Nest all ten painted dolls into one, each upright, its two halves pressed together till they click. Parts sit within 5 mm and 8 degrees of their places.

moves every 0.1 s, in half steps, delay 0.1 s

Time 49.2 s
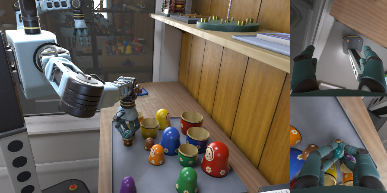C524 R484630443500600500412500548000t519492630i519508630m481507629r481491630e461555373 L403562589500600500558500418112t519566631i519434631m481434631r481566631e328518581

hold
hold
hold
hold
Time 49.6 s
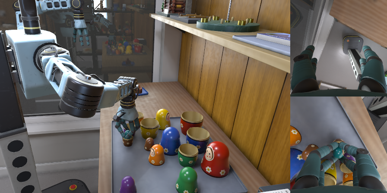C524 R484630443500600500412500548000t519492630i519508630m481507629r481491630e461555373 L403562589500600500558500418112t519566631i519434631m481434631r481566631e328518581

hold
Rt500504499i500493496m500495498
hold
hold
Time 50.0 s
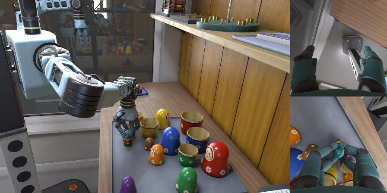C524 R484630443500600500412500548000t519492630i519508630m481507629r481491630e461555373 L403562589500600500558500418112t519566631i519434631m481434631r481566631e328518581

Ri499492497r499508497
Ri500493498m500494498
Rt499502499i500496498m500496498r500505498
Rt500501500i500499500m500499500r500501500
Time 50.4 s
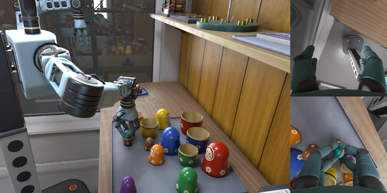C524 R484630443500600500412500548000t519492630i519508630m481507630r481492630e461555373 L403562589500600500558500418112t519566631i519434631m481434631r481566631e328518581

Rt500498500i500502500m500502500r500498500
Rt500496500i500504500m500504500r500496500
Rt500491500i500508500m500509500r500491500
Rt499486500i500513500m500514500r500487500
Rt499490501m500511501
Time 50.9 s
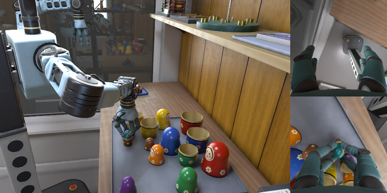C524 R484630443500600500412500548012t520486630i519514630m481513630r481486630e461555373 L403562589500600500558500418112t519566631i519434631m481434631r481566631e328518581

Rt499495501i500506501m500506501r500495501
R499494499
R500480500500502500500
R506462497501504499500
